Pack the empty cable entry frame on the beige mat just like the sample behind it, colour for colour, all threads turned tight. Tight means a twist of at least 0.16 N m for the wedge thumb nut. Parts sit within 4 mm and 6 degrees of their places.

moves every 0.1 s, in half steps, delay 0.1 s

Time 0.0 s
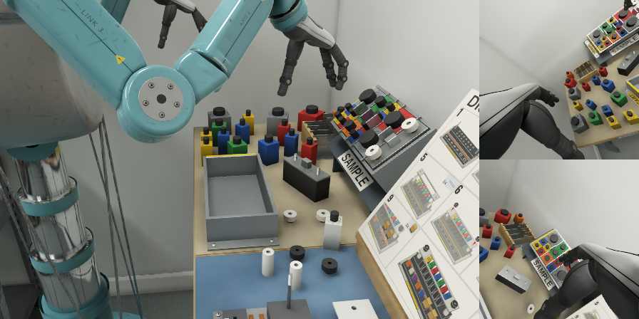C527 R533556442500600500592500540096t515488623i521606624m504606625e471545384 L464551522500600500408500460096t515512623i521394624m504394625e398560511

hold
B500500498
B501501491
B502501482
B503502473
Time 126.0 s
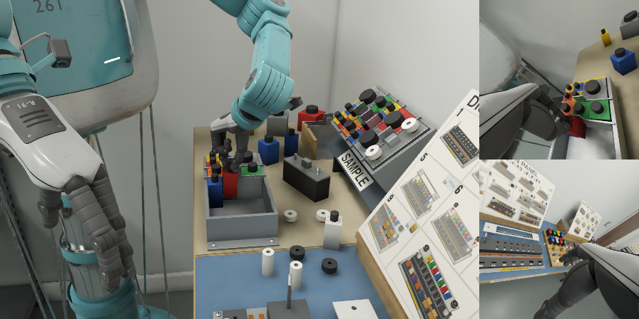C527 R464556327500600500577500436096t515488623i521606624m504606625e384545356 L494600443498600504574504433002t516466624i516441625m507455564e512531487

L498522501
L500512500
L500506500
hold
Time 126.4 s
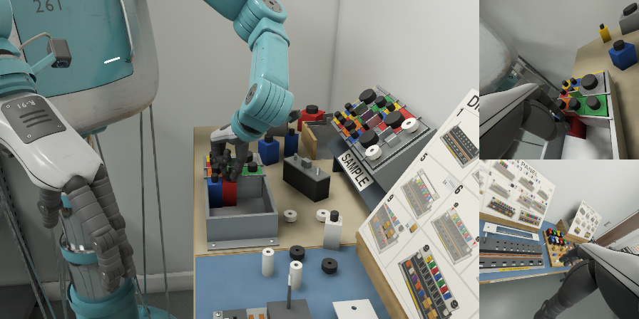C527 R464556327500600500577500436096t515488623i521606624m504606625e384545356 L494604443497600504574505433002t516466624i516441625m507455564e511533486

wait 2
Lt500492498i501507498
Lt500501500i500501500
Li500499500
Lt500502500i500499500
Lt500502500i500498500
hold
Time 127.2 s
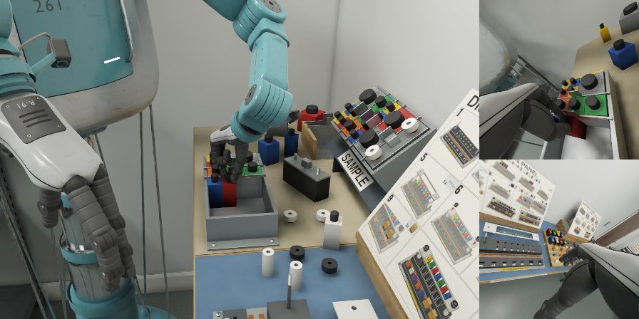C527 R464556327500600500577500436096t515488623i521606624m504606625e384545356 L494604443497600504574505433006t515468624i516439626m507455564e511533486

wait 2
Li499499500m500500502
Li500499500m500499504
L501484504m500500505
L505454509t500501500m500500505
L518444523500490500500m500502505
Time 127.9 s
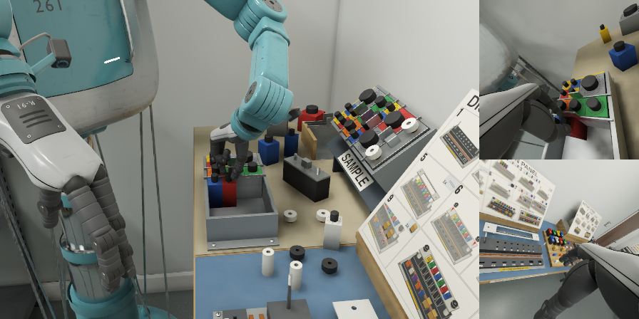C527 R464556327500600500577500436096t515488623i521606624m504606625e384545356 L494600444497600504574505433008t515469624i516437626m507455569e512531488

L531462546499474498500
L542486565499464498500m500501504
L548496574500460500500
L550498575500460500500e510470586
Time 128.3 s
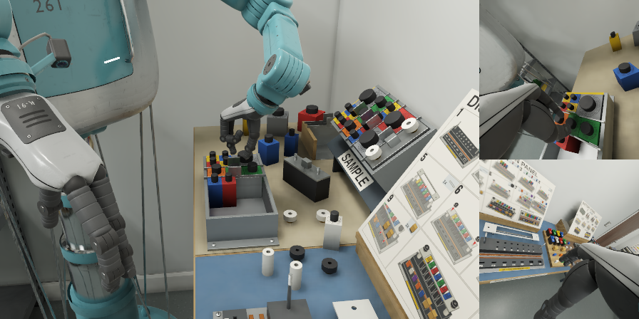C527 R464556327500600500577500436096t515488623i521606624m504606625e384545356 L502595456497600503587504452008t515470624i516437626m507457573e516527505

L550500575499460498500
L553500576499460498500
L551500577499460498500
L551500577499462498500
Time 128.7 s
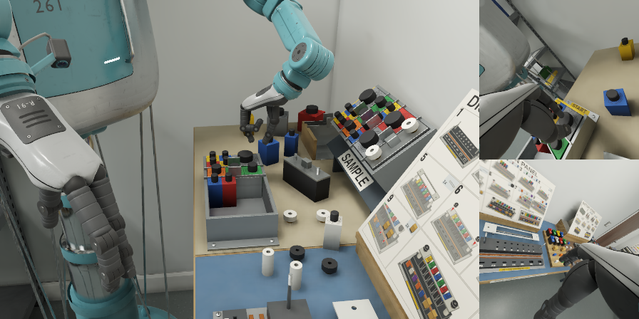C527 R464556327500600500577500436096t515488623i521606624m504606625e384545356 L513595472498600501598502479008t515470624i516437626m507457574e515520522

L551502577499462498500
L551500577499462498500
L550500575499460498500
L550500575499460498500
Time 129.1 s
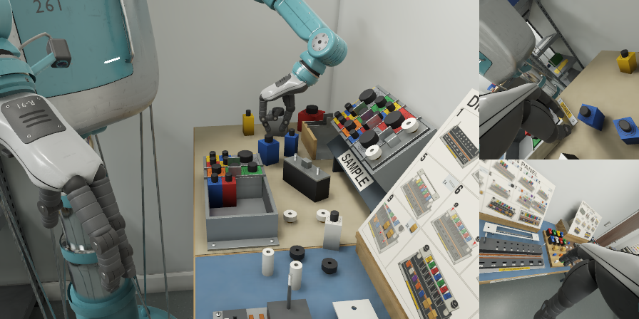C527 R464556327500600500577500436096t515488623i521606624m504606625e384545356 L523595488499600500600501508008t515470624i516437626m507457574e512514534

L551500577501460497500
L546506568501466497500
L535518551499474498500
L521520533500484500500
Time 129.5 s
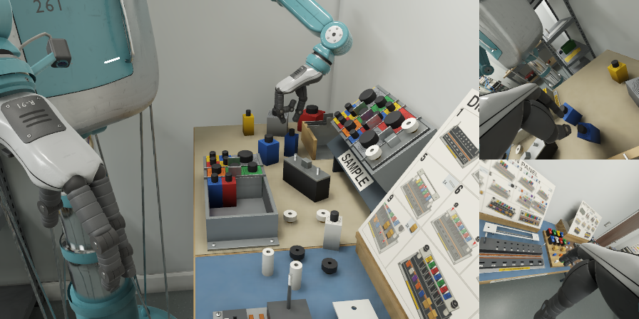C527 R464556327500600500577500436096t515488623i521606624m504606625e384545356 L532596501500600500595500530008t515470624i516437626m507457574e510510540

L509512513500492500500
hold
hold
hold
hold
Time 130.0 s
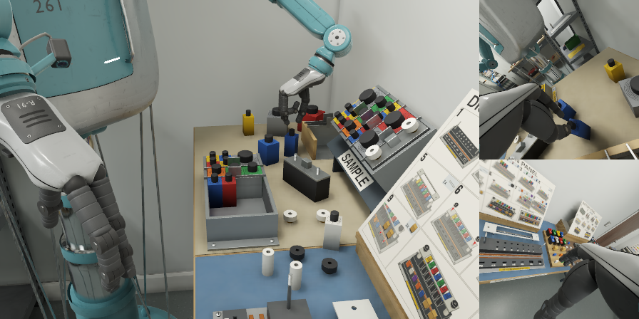C527 R464556327500600500577500436096t515488623i521606624m504606625e384545356 L534598503500600500593500535008t515470624i516437626m507457574e510511540

hold
Le494508502
Le489520504
Le485526506
Le484530504
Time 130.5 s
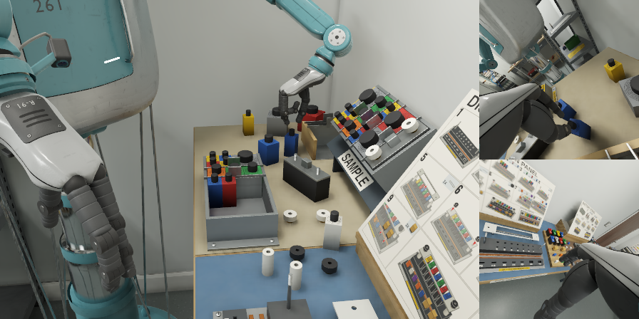C527 R464556327500600500577500436096t515488623i521606624m504606625e384545356 L534598503500600500594500535008t515470624i516437626m507457574e509513540

Le482532503
L500500500e481534501
Le480536499
Le479538495
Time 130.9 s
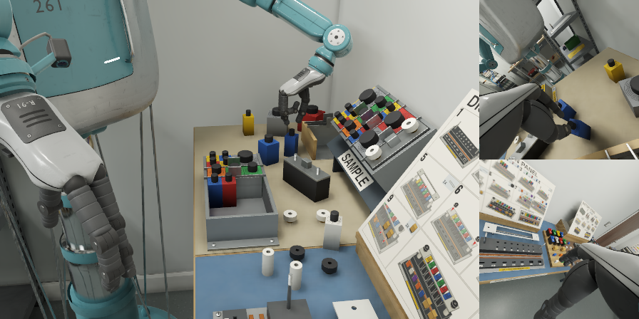C527 R464556327500600500577500436096t515488623i521606624m504606625e384545356 L534598503500600500594500535008t515470624i516437626m507457574e505520541

Le477542492
Le476544488
Le477546485
Le477546479
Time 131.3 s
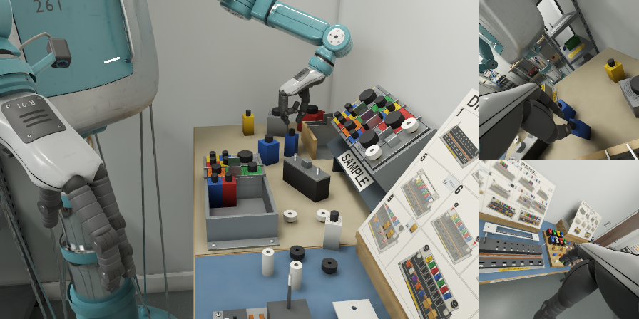C527 R464556327500600500577500436096t515488623i521606624m504606625e384545356 L534598503500600500594500535008t515470624i516437626m507457574e499531539

Le477548474
Le477546468
Le480542465
Le485530472
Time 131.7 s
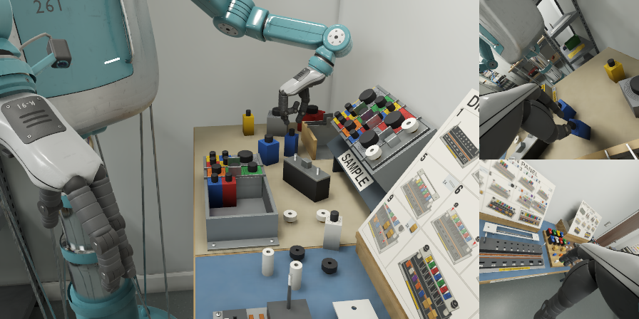C527 R464556327500600500577500436096t515488623i521606624m504606625e384545356 L534598504500600500594500535008t515470624i516437626m507457574e495538534

hold
hold
hold
L500514500t500502500i499497500
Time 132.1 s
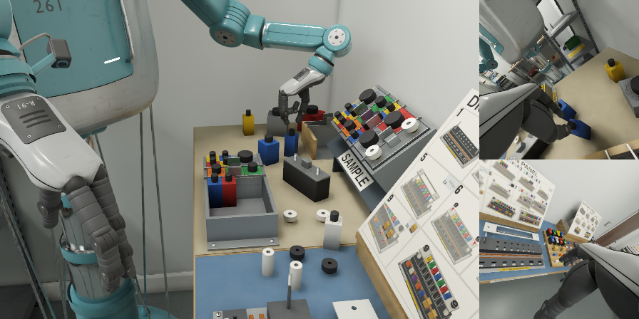C527 R464556327500600500577500436096t515488623i521606624m504606625e384545356 L534598503500600500594500535008t515470624i516437626m507457574e493542531

L500530500502502499500t500503500e505494502
L500536500e509488507
L500530500e509488507
L500516500
